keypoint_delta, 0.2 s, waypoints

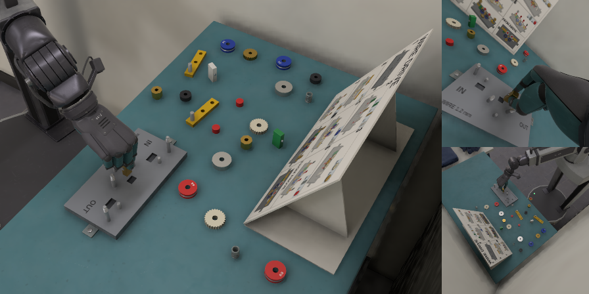R -183 812 629, 0 100 0, 83 0 -55, 0, tips 15 41 121, 16 62 122, 7 32 70, -8 29 64, -17 31 56. Base. Camera 890, 1 77 63, 100 -1 0

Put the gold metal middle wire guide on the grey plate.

R501516500495501503503501499t502517493i503484496m500500500r500500499l501500501 B500501500
